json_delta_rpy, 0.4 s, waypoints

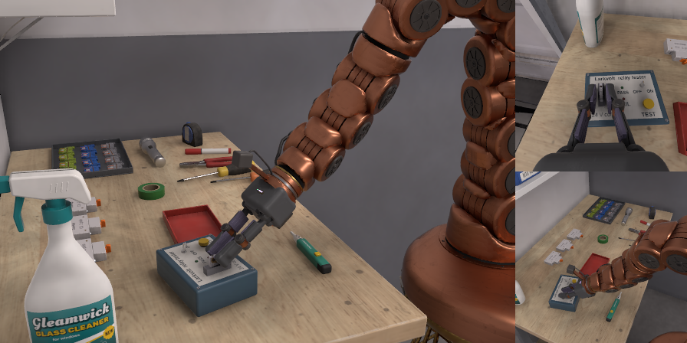R 442 372 81, 43 67 -60, 84 -54 0, 16. Camera 118 972 472, 38 -86 -35, -91 -41 1

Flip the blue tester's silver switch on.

{"arm": {"position": {"x": 7.9, "y": -3.8, "z": 19.5}, "rotation": {"roll": -0.3, "pitch": 0.1, "yaw": 0.4}, "grip": 0.00}}
